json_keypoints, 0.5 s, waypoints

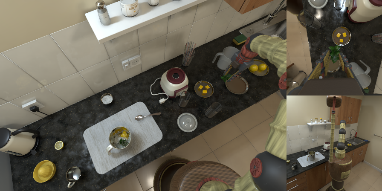R 612 -350 226, 1 0 -100, 97 26 1, 34. Base. Camera 226 237 1062, 42 -5 -90, -23 -97 -5
{"arm": {"points": [611.2, -350.3, 345.9, 586.0, -357.1, 225.7, 638.0, -343.1, 226.0]}, "base": [0.0, 0.0, 0.000]}

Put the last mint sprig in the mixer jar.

{"arm": {"points": [561.8, -160.7, 344.7, 535.6, -168.0, 224.8, 587.3, -153.6, 224.6]}, "base": [0.1, 0.1, 0.000]}
